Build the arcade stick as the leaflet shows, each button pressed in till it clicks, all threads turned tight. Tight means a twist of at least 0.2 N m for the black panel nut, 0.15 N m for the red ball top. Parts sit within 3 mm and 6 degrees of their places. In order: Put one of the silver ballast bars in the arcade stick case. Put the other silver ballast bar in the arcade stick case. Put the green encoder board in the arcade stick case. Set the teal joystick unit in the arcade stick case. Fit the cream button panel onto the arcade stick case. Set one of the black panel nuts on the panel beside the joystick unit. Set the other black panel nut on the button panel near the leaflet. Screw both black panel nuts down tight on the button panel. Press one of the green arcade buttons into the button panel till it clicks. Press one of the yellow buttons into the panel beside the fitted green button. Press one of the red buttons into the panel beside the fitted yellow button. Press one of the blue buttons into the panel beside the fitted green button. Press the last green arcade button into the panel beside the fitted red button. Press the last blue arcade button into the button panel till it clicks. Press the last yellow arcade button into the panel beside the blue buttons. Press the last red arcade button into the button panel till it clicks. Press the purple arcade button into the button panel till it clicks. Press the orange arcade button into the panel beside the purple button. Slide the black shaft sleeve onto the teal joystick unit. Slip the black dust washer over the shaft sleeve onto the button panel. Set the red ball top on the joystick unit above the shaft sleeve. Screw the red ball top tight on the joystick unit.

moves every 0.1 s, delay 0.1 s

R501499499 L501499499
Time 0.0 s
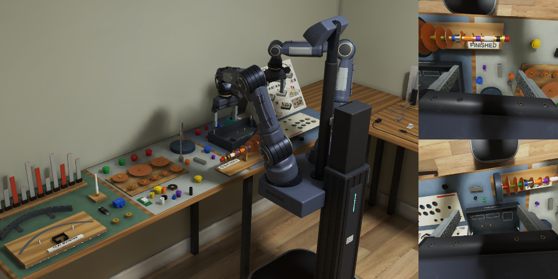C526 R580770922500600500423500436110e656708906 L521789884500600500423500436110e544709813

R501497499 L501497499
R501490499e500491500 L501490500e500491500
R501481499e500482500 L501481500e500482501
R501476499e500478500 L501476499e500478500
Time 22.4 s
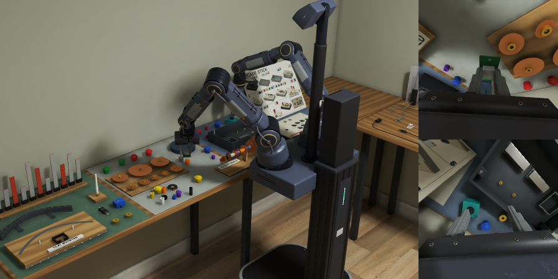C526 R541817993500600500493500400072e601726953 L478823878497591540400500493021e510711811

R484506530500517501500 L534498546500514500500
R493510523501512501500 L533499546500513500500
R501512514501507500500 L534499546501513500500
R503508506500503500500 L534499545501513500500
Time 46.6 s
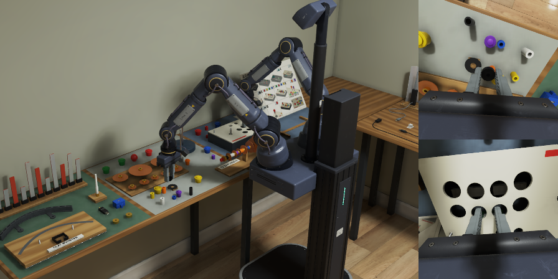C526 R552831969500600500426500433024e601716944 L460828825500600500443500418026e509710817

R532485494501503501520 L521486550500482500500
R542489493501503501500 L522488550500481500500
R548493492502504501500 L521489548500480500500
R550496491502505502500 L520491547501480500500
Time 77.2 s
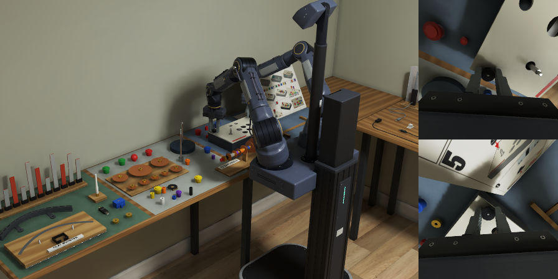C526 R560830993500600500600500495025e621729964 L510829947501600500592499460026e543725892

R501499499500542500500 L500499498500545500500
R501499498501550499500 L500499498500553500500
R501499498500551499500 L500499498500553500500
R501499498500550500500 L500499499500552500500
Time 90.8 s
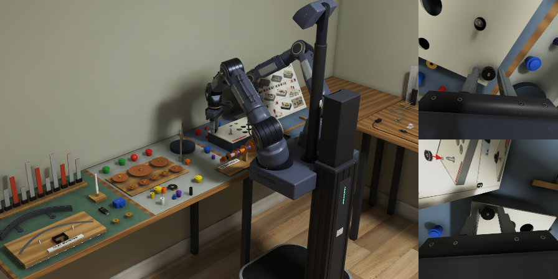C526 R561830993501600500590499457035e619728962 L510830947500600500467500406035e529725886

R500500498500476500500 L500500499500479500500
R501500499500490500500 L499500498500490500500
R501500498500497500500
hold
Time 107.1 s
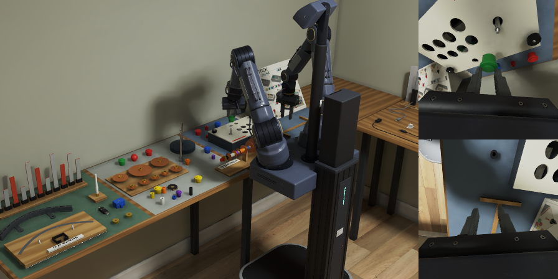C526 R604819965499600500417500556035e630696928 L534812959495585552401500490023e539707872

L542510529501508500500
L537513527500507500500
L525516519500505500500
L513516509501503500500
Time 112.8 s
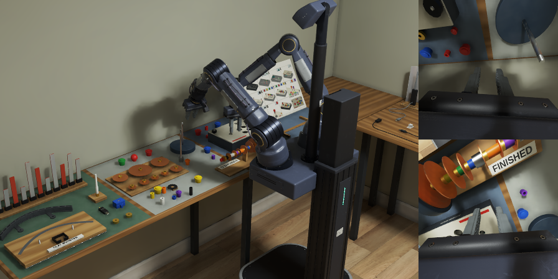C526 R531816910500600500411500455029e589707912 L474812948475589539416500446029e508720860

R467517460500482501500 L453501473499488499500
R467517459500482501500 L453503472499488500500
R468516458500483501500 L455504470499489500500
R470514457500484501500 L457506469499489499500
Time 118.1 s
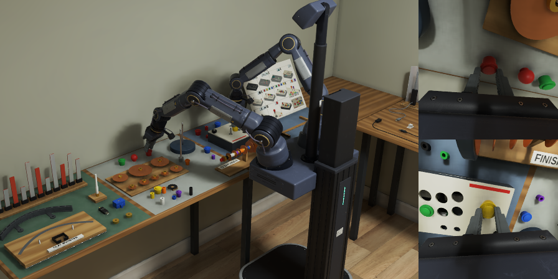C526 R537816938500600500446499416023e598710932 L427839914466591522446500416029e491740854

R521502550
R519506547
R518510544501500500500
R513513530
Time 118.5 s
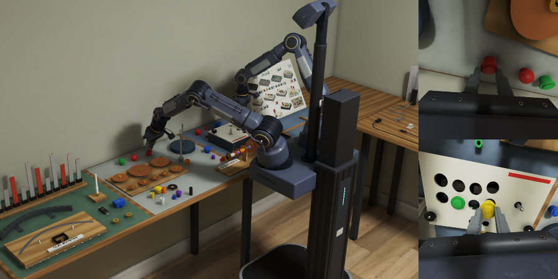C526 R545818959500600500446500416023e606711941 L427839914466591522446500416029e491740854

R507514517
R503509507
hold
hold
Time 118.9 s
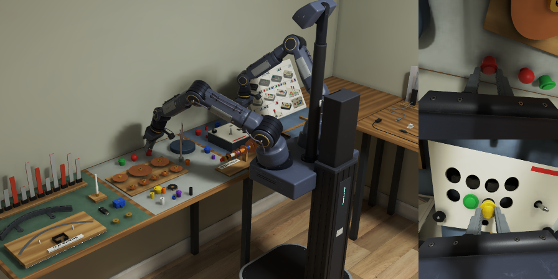C526 R548823966500600500446500416023e606714946 L427839914466591522446500416029e491740854

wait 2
R501502499
R501504499
R501506499
R501507499
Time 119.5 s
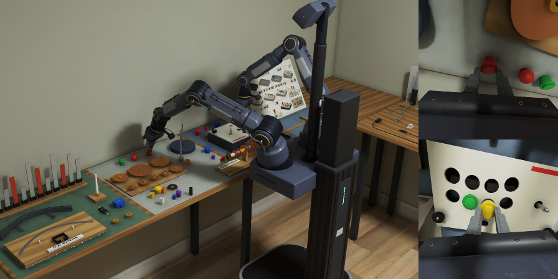C526 R548824966500600500446500416023e606715946 L427839914466591522446500416029e491740854

R501508499
R501509500
R501509500
R501510499
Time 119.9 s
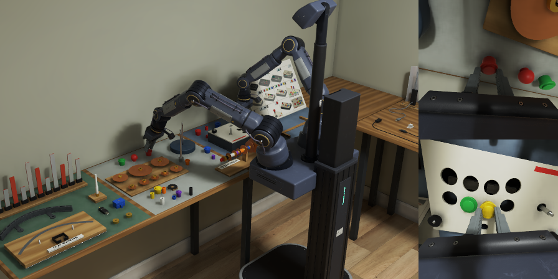C526 R548827965500600500446500416023e604716947 L427839914466591522446500416029e491740854

R502510499
R502511498
R503514498499500500500
R503516498
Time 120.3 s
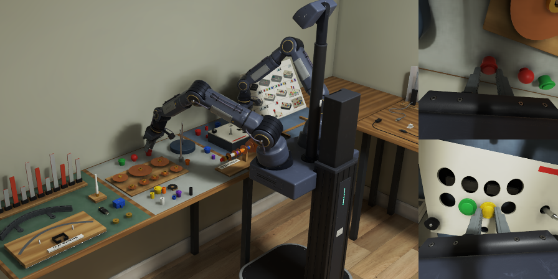C526 R548830966499600501446500416023e603717947 L427839914466591522446500416029e491740854

R503516498
hold
hold
R502508498499499500510
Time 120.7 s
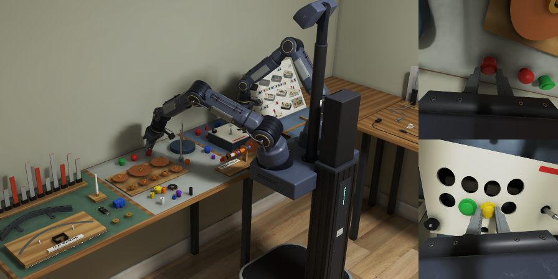C526 R548830966499600501446500416023e603718947 L427839914466591522446500416029e491741854

R501500499499499500506 L500500500500500500489
R501499499 L501500500
R501498499500500500500
hold
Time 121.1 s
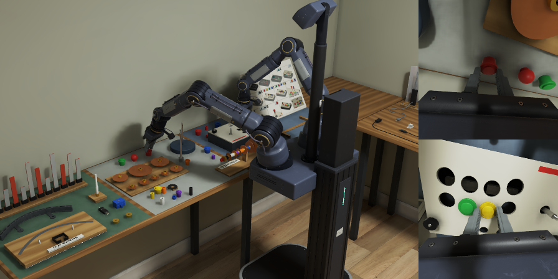C526 R548830966500600500446500416029e603718947 L427839914466591522446500416024e491741854

R501499499
hold
R501497499 L501498499
R501487500 L501486501
R501475500 L502472505500502500500
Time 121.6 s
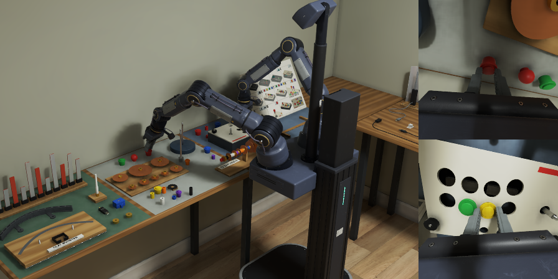C526 R548829965500600500446500416029e603717947 L427839914466591522446500416023e491740854

R501461500 L507462515500504500500
R501454500 L512459525500506500500
R501449500 L522463532500508500500
R501449501 L532471534500508500500
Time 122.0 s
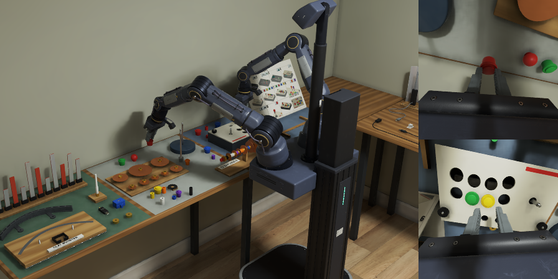C526 R548814966500600500446500416029e609711943 L430824921467591524441500419023e494734854

R500449501 L540478532500509500500
R500449502 L544483529500509500500
R500448502 L548487527500509500500
R501450502 L550490524500509500500e513488506
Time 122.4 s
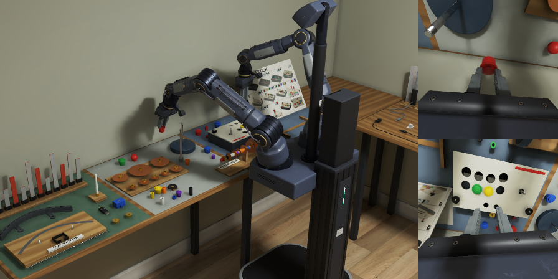C526 R548792966500600500446500416029e616705938 L446814935471591528431500428023e501727858

R500449503 L553493522500510500500
R499450505 L552494519500511500500
R499453507 L554496518500511500500
R499460508 L553497516500510499500
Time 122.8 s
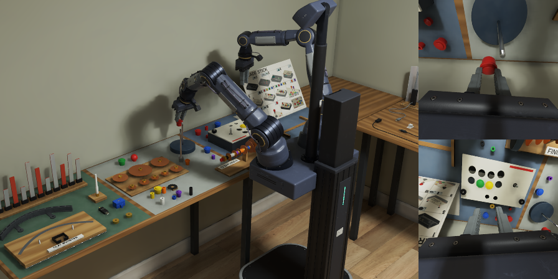C526 R547770968500600500446500416029e619702935 L468811944475591532421499439023e507721860

R498476509 L554498515500510499500
R498492509 L555499514501510500500
L554501512500510500500
R501500502 L555502511500510500500
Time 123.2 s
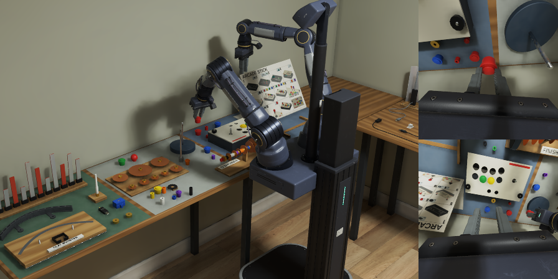C526 R546758972500600500446500416029e616703936 L491811951480591536412500452023e515716864

L556503510500509500500
L556503509500509500500
L555505508500509499500
L554507506500508499500e516500514
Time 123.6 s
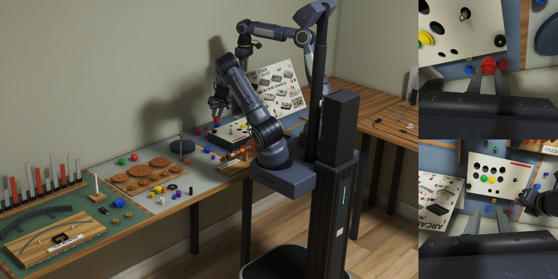C526 R547758973500600500446500416029e616703936 L516812956485591538406499465023e523713869

R500500498 L553510505500508500500e518501516
L549513504500507500500e520502518
L535517502500505500500e515505517
L518517500500503500500
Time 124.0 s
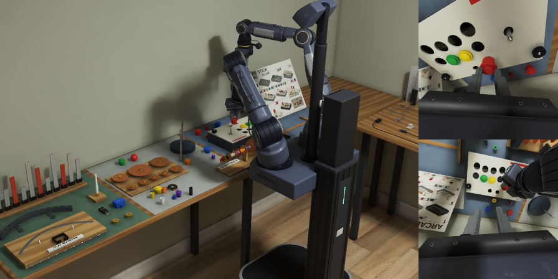C526 R546759973500600500446500416029e616703936 L538816958490592539403500476023e532713876

L507511499
hold
hold
hold
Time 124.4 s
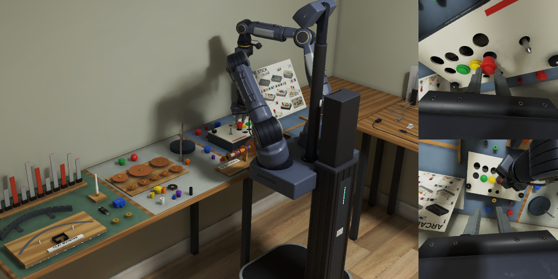C526 R546759973500600500446500416029e616703936 L543821958491592539402500478023e534715879

hold
R500499499
R499499498 L499500499
hold
R500499498
L500499499
hold
L500499498
L500501497501500500500
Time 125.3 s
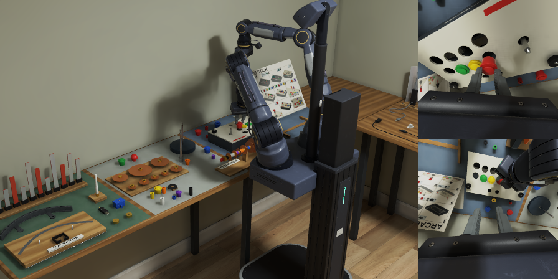C526 R546759972500600500446500416029e616703936 L542822958491592539402500478023e534715879

L501503495
L501505496
L500507498
L500509499
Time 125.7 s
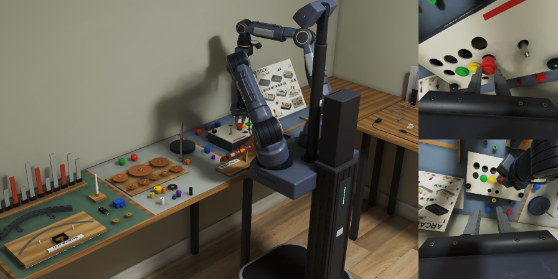C526 R546759972500600500446500416029e616703936 L543823957491591540402500478023e535714879

L500509499
L500509499
L501509498
L501511498
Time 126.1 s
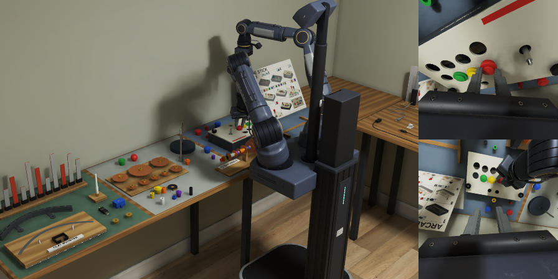C526 R546759972500600500446500416029e616703936 L542827957491591540402500478023e536716882

L500512497
L500514496
L501516496
L501517495
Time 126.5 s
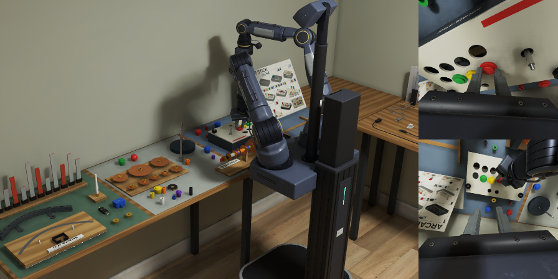C526 R546758972500600500446500416029e616703936 L542829958491590542402500478023e538716883

hold
hold
hold
L500510496497500499510
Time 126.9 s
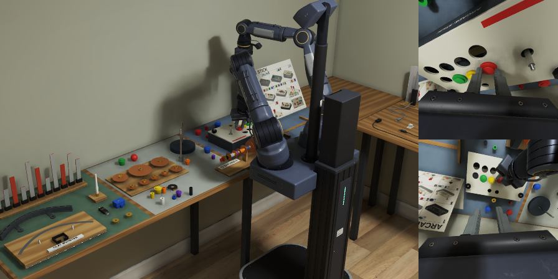C526 R546759972500600500446500416029e615703936 L543829958491590543402500478023e538716883

L500504497497500499506
L500501497
L500496497
L497485496499499500500
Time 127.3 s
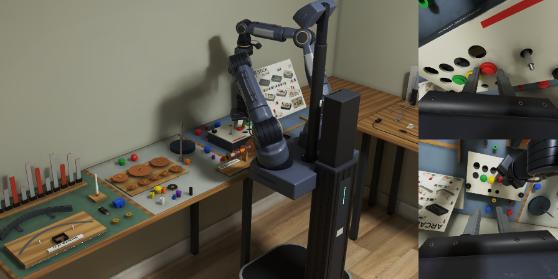C526 R546759973500600500446500416029e616704936 L542829957491591540402500479033e537717883

L490475493500498500500
L477474484500496500500
R499499497 L464476476500493500500
R493497490 L456481472500491500500
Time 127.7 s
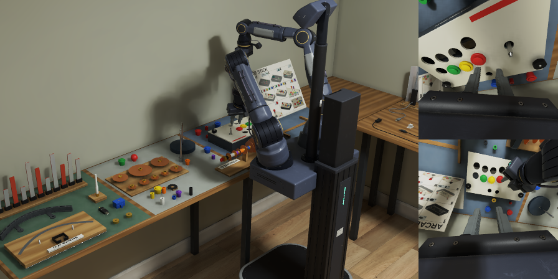C526 R546758972500600500446500416029e616703936 L535819953489591539403500474029e533712876

R485495480 L453486471500491500500
R475497470 L452490472500491500500
R469502463 L451492472500490500500
R466507459 L450494472500489500500e481500475
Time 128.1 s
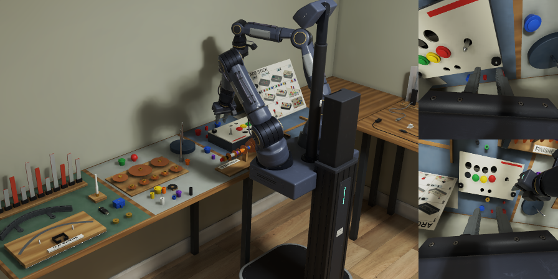C526 R536758961500600500446500416029e609704933 L512813939483591537409500459029e524707859

R467511459 L450496474500489500500e482502478
R467517460 L449497474500489500500
R469521463 L451498475500489500500
R471526464 L449499475500489500500
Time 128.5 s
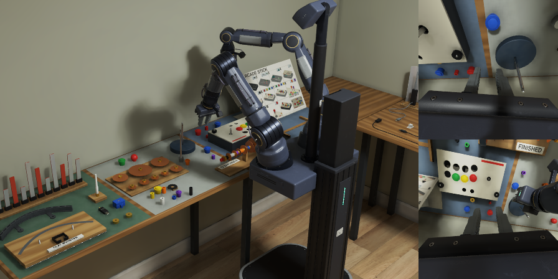C526 R523763946500600500446500416029e601706929 L493812930479591535416501446029e518707852

R473530465 L449499475500489501500
R475535468e476515495 L449500475500488501500
R477539472 L449502476500488500500
R481543477 L450503477500488500500
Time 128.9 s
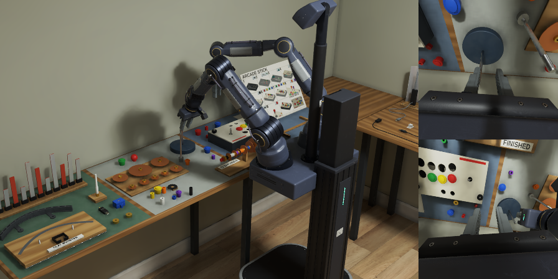C526 R511778932500600500446500416029e590711925 L470812919473591531426501432029e512709846

R484546480 L450503477500488501500
R488547484 L451503478500489501500
R490549486 L451504478499489500500
R493551489 L450504478500489500500
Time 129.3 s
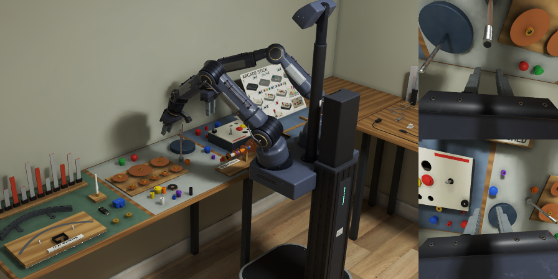C526 R504798923501600500446500416029e581719923 L447814909468591525439501421029e506715843

R495551493 L451505479500489500500
R498551495 L450507478500489501500
R498547497 L451508479500490501500e479529499
R500538498 L451509479500491501500
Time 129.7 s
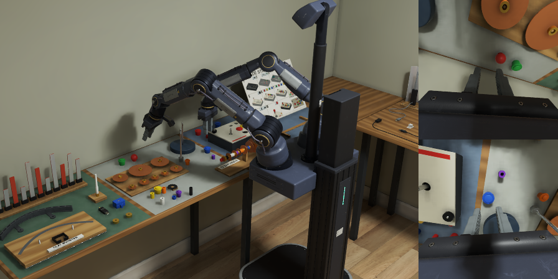C526 R501821920500600500446500416029e573728922 L425818900465591519453501412029e498724843

R501527499 L450512479500491501500
R502513500 L454515482500492501500
L457518483500492500500
L471519489500494500500
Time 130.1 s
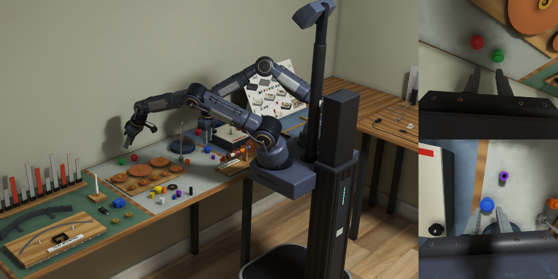C526 R501831920500600500446500416029e569733922 L403824892463592515465501406029e489740844

L486518494500496501500
L496509498
L500501499
R501499500
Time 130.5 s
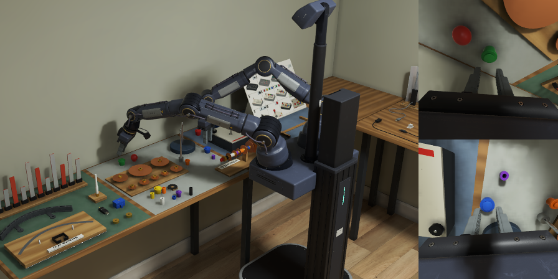C526 R501831920500600500446500416029e570733922 L396830889462591513469500405029e485752846

hold
L501499500
hold
R502499501
hold
